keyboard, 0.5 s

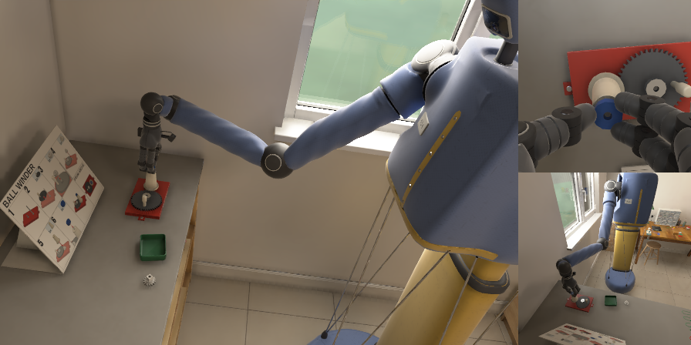R -244 1108 1403, 0 100 -1, -19 -1 -98, 15, tips 0 -20 176, 15 19 177, -15 17 177. Base. Camera 1237, 9 61 79, 99 -14 0

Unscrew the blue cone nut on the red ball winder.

> a2 s1 q52 x14
